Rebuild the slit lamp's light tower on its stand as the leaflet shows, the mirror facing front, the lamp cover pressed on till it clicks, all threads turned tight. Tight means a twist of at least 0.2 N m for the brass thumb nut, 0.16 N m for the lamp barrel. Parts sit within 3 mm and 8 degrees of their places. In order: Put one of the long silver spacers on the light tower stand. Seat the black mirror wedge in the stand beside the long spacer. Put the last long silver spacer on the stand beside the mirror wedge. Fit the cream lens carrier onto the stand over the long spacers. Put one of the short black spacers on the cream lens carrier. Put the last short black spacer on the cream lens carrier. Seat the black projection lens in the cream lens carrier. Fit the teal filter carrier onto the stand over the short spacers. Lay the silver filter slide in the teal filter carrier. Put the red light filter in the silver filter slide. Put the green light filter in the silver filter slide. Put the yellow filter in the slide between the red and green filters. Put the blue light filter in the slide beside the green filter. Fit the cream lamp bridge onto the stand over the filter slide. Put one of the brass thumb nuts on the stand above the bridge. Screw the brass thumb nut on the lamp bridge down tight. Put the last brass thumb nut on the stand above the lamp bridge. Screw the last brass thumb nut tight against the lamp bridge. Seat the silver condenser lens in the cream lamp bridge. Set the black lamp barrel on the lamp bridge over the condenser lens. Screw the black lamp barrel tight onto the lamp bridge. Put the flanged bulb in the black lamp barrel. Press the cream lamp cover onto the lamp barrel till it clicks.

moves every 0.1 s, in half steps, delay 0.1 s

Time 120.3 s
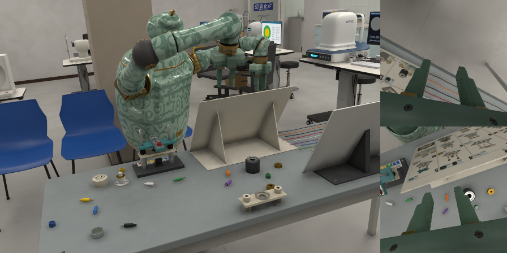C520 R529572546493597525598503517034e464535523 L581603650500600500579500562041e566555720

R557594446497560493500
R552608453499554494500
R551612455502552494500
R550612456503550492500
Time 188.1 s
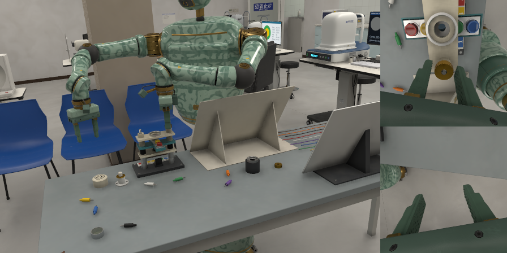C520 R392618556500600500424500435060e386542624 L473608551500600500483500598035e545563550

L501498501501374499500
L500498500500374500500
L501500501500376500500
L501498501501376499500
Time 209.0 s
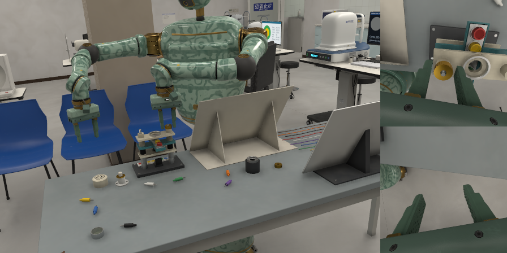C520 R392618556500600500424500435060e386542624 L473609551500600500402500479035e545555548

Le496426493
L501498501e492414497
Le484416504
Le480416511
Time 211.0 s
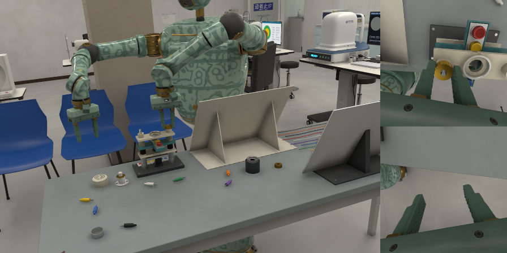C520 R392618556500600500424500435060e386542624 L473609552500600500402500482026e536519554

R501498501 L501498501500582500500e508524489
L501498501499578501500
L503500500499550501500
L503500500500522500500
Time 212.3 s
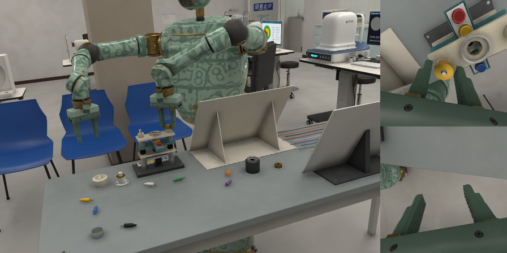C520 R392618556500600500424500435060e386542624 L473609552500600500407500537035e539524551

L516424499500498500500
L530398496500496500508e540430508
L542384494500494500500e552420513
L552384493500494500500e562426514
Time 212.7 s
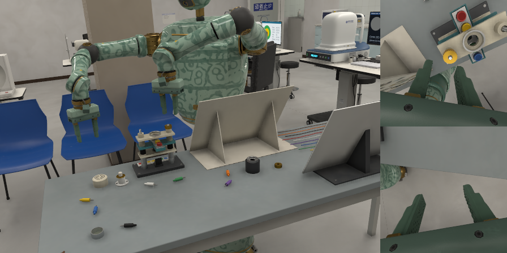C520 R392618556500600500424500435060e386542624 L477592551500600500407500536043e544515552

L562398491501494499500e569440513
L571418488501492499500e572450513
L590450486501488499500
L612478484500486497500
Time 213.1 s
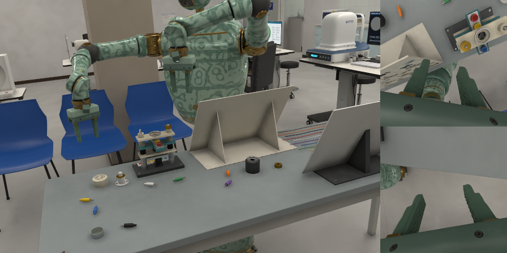C520 R392618556500600500424500435060e386542624 L490573549499600500405499531043e559502555

L626494481501486499500
L630498480501484499500e623500515
L633500480501484499500e623506524
L629504481500484497500e616516528
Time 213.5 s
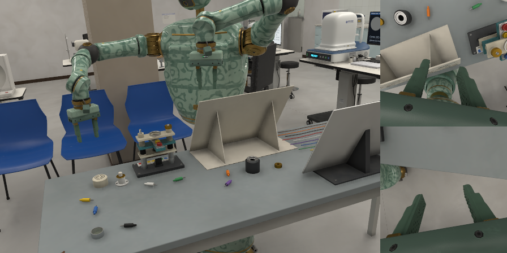C520 R393618555500600500424500435060e386542624 L519571544499600500402499519043e589500558

L615522484500486497500e602528525
L598546484500488497500
L583574487501490499500e574570505
L575598490501492499500e566584501
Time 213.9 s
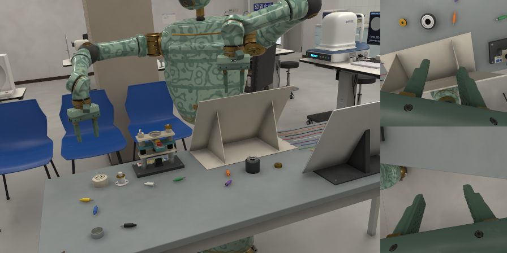C520 R392617556500600500424500435060e386542624 L538577541500600500401500511043e604506561

L569608490500492500500e558590504
L569610490499492499500e552590510
L569610490499492499500e548578517
Re500500500 L569610490499492499500e544572524
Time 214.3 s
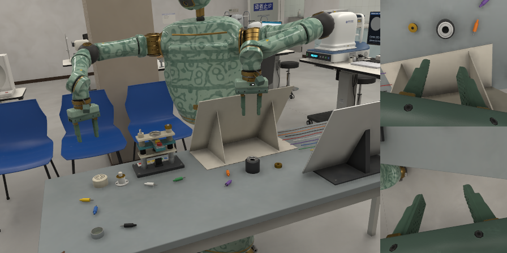C520 R392617556500600500424500435060e386542624 L553600539500600501400500505043e617524562

L569610490499490501500e538570527
L569608490499490501500
L568606488499492501500
L562600488499492499500
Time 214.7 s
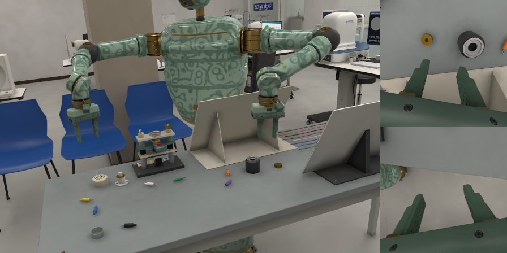C520 R393617556500600500424500435060e386542624 L567623537500600501400500499043e625538567

L548578491e511532511
L531550494497496500500e506528508
L517524497
hold
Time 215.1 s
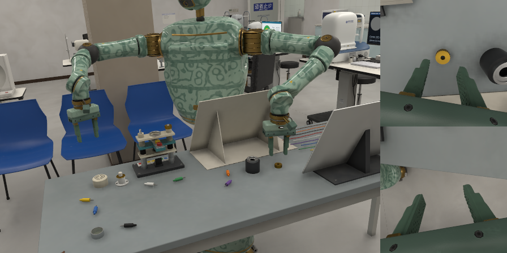C520 R392617555500600500424500435060e386542624 L576637535500600500400500495043e627545569

hold
hold
L497518500
L496536501
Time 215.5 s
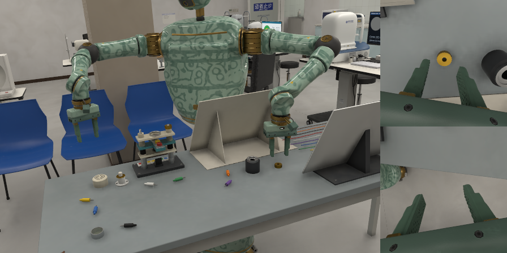C520 R392618556500600500424500435060e386542624 L576638535500600500400500495043e628545570

L499544501
L499542501
L500532500
L499520501
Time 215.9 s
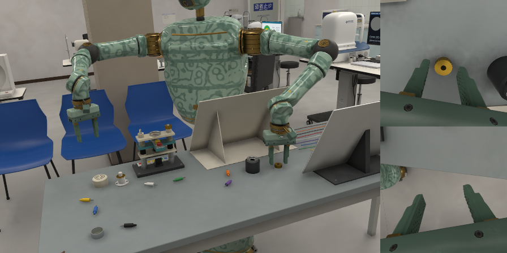C520 R392618556500600500424500435060e386542624 L576647535500600500400500495043e625548567

L500508500
hold
hold
L500498500501500501460
L500498500501500501460
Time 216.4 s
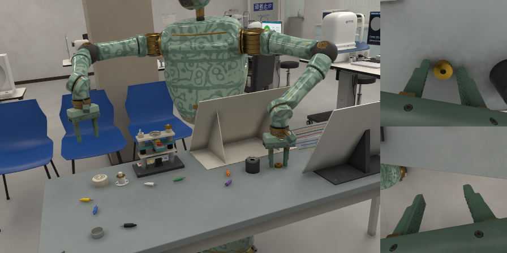C520 R392618556500600500424500435060e386542624 L576649535500600500400500495043e624550566

L500500500500500500462
hold
hold
hold
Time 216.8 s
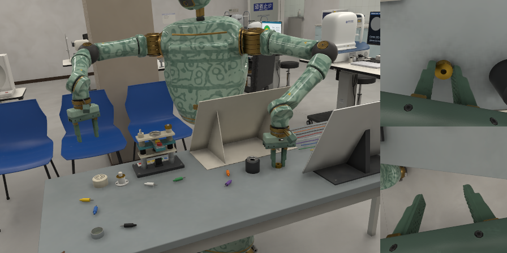C520 R392618556500600500424500435060e386542624 L576649535500600500400500495025e624550566

hold
hold
L501500501
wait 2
L500482503
L497460503500498500500
L487426504500488500500
L475402511500478500500
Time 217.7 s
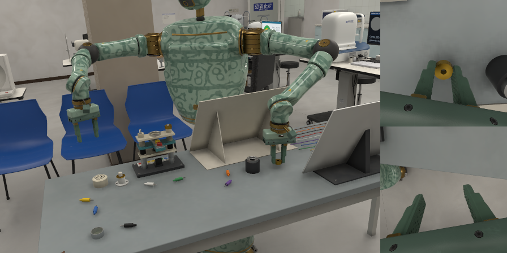C520 R393618556500600500424500435060e386542624 L575644535500600500400500494025e625548568

L462388516501468499500e510460507
L453384519503460500500e503456500
L451384519503456500500
L451384521501454499500
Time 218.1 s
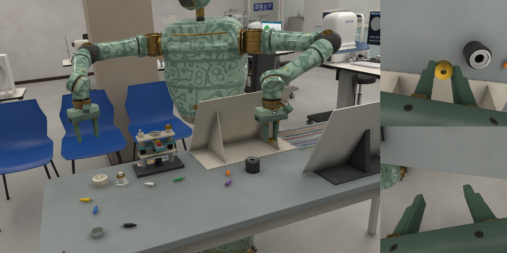C520 R392618556500600500424500435060e386542624 L567620538499600499405499470025e628541570

L451384521501454499500
L449384520503456500500
L448384519503454500500
L448386521501452499500e465428482
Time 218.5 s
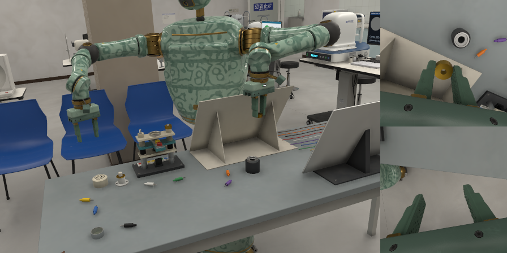C520 R392618556500600500424500435060e386542624 L557597542499600499419499441025e625532568

L444388523501452499500e458420483
L441396523501450499500e449416486
L432424526503440500500e441420486
L422452530503430500500
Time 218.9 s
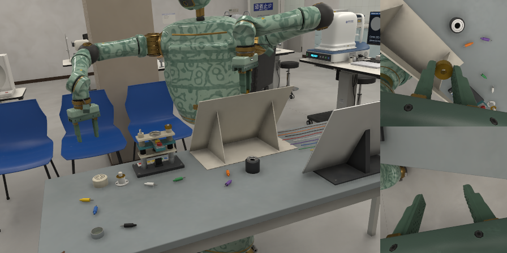C520 R392618556500600500424500435060e386542624 L545575546500600499445499416025e617517564

L408478536501418501500
L397492538500410500500
L391498541500404500500
L393500543501404501500
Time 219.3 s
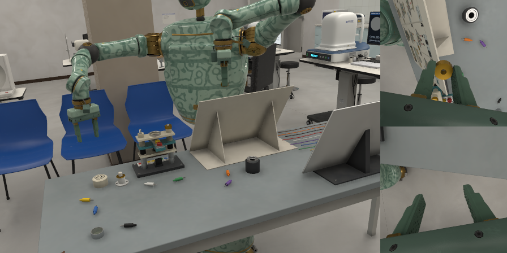C520 R392618556500600500424500435060e386542624 L523571555501600500511500401025e592498561

L393500543500404503500
L391506541500404503500e378458514
L394526539499406501500e383490502
L400550538500412503500e385512496
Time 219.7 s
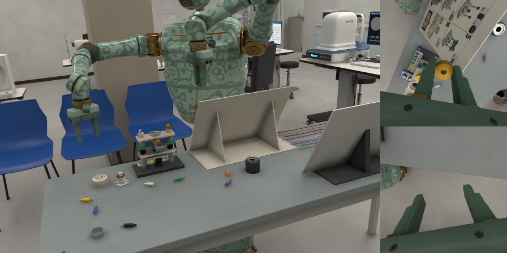C520 R392617556500600500424500435060e386542624 L504572562501600500565499424025e573489563

L404570537500416503500e385526496
L408580536500418503500e387538498
L414582536500422503500e393548500
L419576533500428503500e404552503
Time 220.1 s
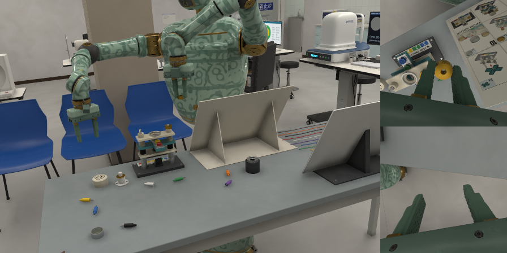C520 R392618556500600500424500435060e386542624 L484586569501600500597499474025e549494562

L436560524500444503500e426544506
L458540517500464503500e453534504
L479518510500482503500e479518501
Le493508499
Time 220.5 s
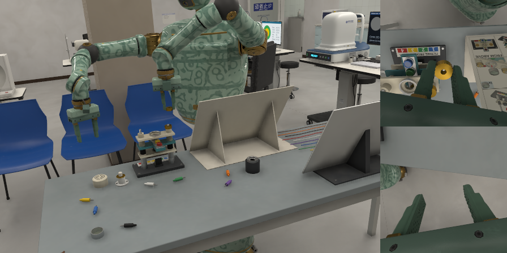C520 R392618556500600500424500435060e386542624 L473598574501600500600499509025e533503563

L499500501
L501500501500500500500
hold
B500497503
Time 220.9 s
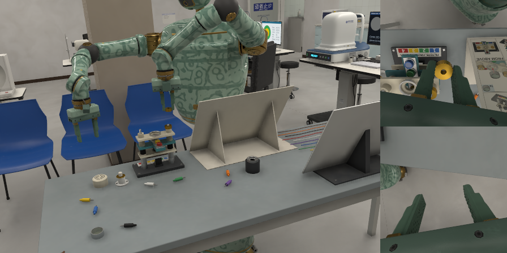C520 R392618556500600500424500435060e386542624 L473598574500600500599500510025e533504563

B501492509
B501486516
L497500500 B502481523
B503475530
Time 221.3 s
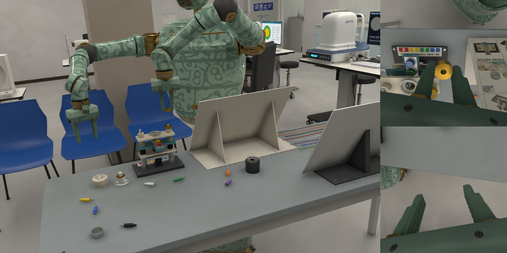C520 R392618553500600500426500433060e384542622 L471598573500600500599500513025e532504564

B504469536
B504464541
B505460546
B506455552
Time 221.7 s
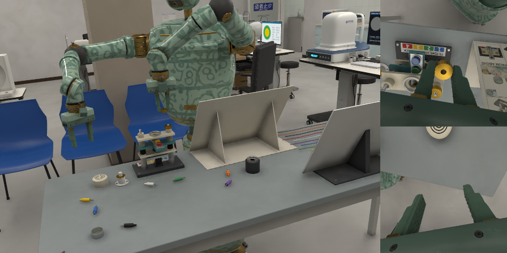C520 R390617541500600500435500424060e373542607 L466598571500600500597500526025e527504570

B506452557
B507449560
B508446563
B508443566
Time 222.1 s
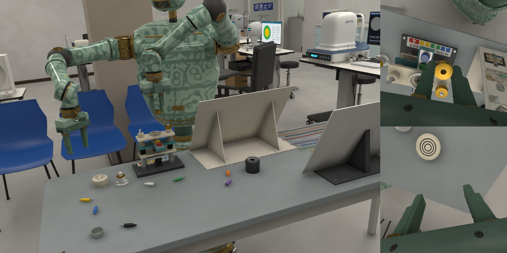C520 R391617527500600500447500415060e365542592 L461598568500600500592500540025e523504575

B508442568
B508441569
B509440570
B509440570
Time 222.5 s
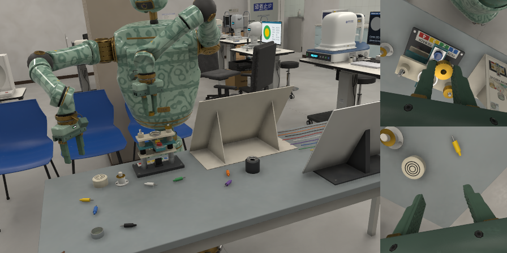C520 R394618508500600500464500407060e356542568 L455598563500600500582500557025e514504581

B509440569
B508442568
B508444565
B507447562
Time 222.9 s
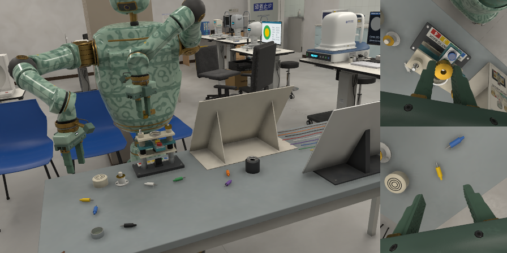C520 R401618490500600500484500401060e352542541 L450598556500600500569500572025e504504586

B507449559
B506453555
B506457551
B505461545
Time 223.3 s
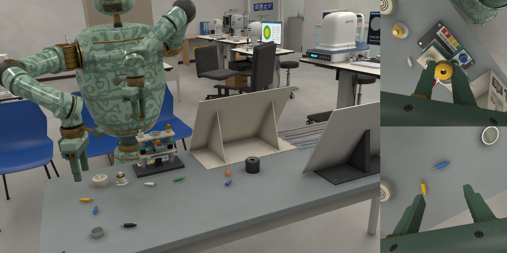C520 R410618477500600500500500400060e353542518 L447598550500600500556500583025e495504588

B504466540
B503471534
B503476527
B502482520
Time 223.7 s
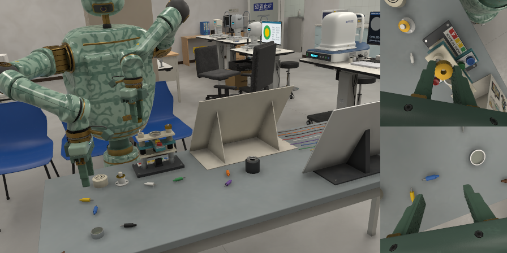C520 R417618469500600500511500401060e356542502 L446598545500600500547500588025e489504589

B501488514
hold
hold
hold
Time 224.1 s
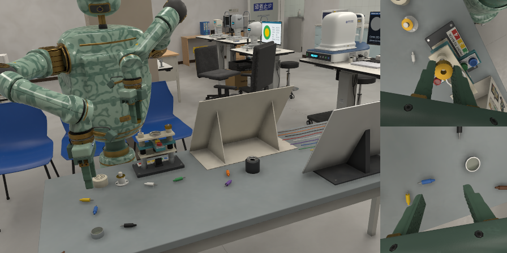C520 R419618466500600500515500401060e357542497 L446598544500600500544500590025e486504589

hold
hold
R502508490497510495492 L502508498
R509520479496520489500 L507518495500498500500
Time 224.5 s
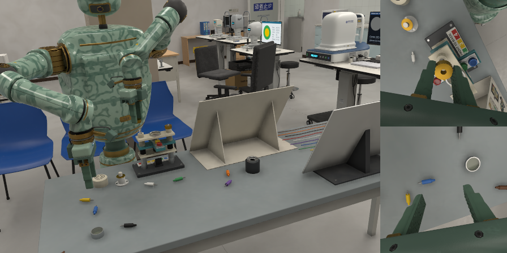C520 R419618466500600500514500401060e357542497 L446598544500600500544500590025e486504589

R518542459495538478500 L510522492
R524558442493554470500 L510520492e513522495
R526566432492562463500 L507512497
R525562434494560464500 L502504500
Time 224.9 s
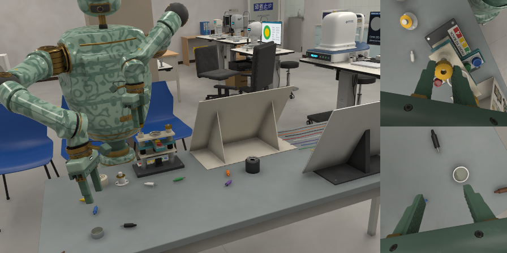C520 R423627457515599494483496401055e357549497 L448602542500600500543500590025e488507588

R518548449497548470500
R512530466497532479500
R506514483497516487500
hold
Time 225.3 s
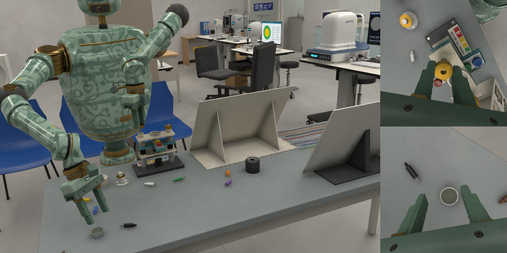C520 R426637447529594485455500411052e359558499 L448603542500600500543500590025e488508588

hold
R500498500
L500500500500498500500
L500500500500488500500
L500500502500474500500
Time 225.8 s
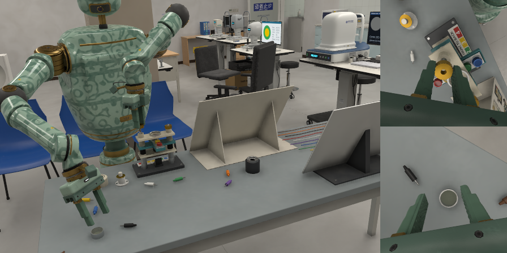C520 R426637447531594484454500411052e358559499 L448603542500600500543500590025e488508588

L499500504500456500500
L499500504500444500500
L500500502500450500500
L500500502500462500500
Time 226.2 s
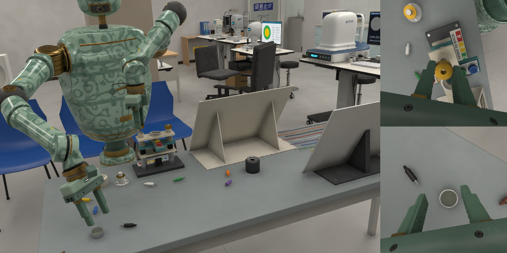C520 R426637447531594484454500411052e358559499 L448603543500600500516500599025e485505588

L500502500500460500500
L500506500500456500500
L500512502500470500500
L500516502
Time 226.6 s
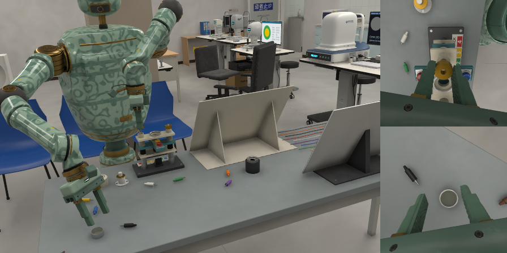C520 R426637447531594484454500411052e358559499 L448604543500600500485500599025e482503587

L500520502500498500500
L502520500
L502512502
L503506503
